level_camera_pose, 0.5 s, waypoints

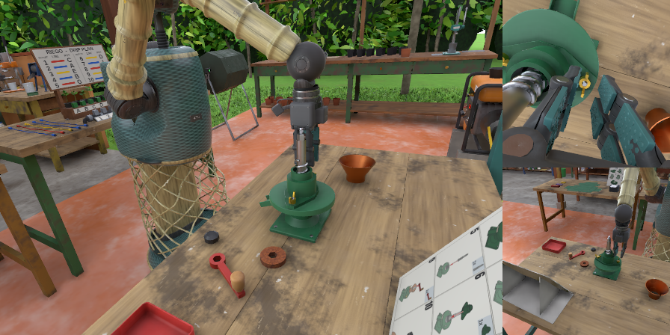R 121 293 688, 1 100 0, 49 0 87, 24. Base. Camera 453, -3 41 91, 100 8 0
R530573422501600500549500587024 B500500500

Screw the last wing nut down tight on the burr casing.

R530582421500600500543500590014
